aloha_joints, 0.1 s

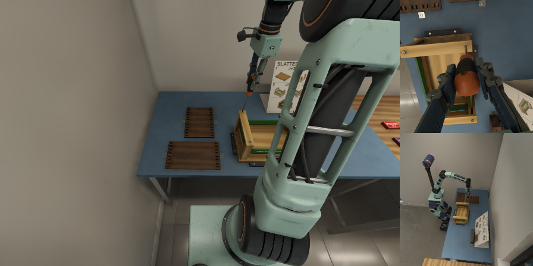R joints 11 23 3 81 -1 76 -108, 541 -81 321, 0 0 -100, 98 18 0, 31. Torso joints 367. Base. Head 0 53. Camera -5 135 688, 61 0 -79, 0 -100 0
[0.199, 0.396, 0.057, 1.421, -0.021, 1.327, -1.888, 0.22, 0.367, 0.000, 0.000, 0.000, 0.001, 0.918]

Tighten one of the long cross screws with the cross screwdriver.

[0.200, 0.402, 0.057, 1.427, -0.021, 1.316, -1.888, 0.16, 0.367, 0.000, 0.000, 0.000, 0.002, 0.918]
